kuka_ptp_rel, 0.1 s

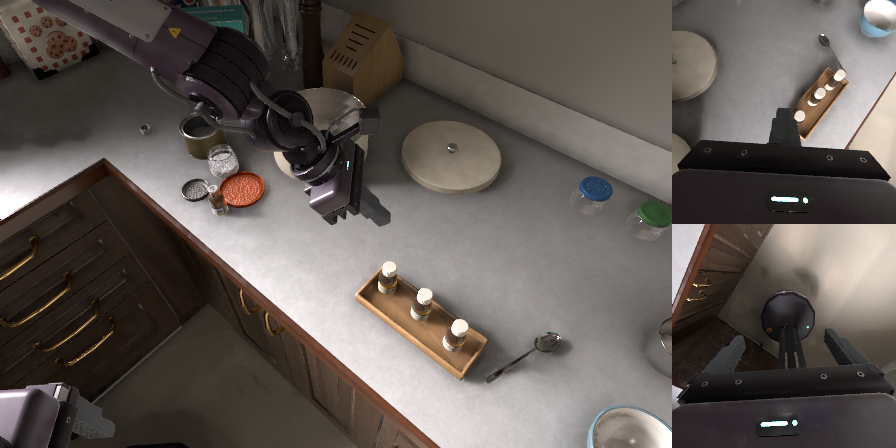R joints 157 13 -112 121 -46 52 -153, 307 15 272, 0 0 -100, 0 -100 0, 110. L joints -27 120 10 109 -28 -1 120, 578 367 148, 62 -10 -78, -16 -99 0, 0. Torso joints 775. Camera 498 -17 645, 3 60 -80, 100 -6 -1

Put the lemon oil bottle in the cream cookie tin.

R: PTP_REL {A1 0.02, A2 -0.10, A3 0.16, A4 -0.02, A5 -0.01, A6 0.03, A7 0.17}
L: PTP_REL {A1 -3.47, A2 1.04, A3 1.16, A4 -0.02, A5 1.62, A6 -2.12, A7 0.61}
L: GRIP(40.0)
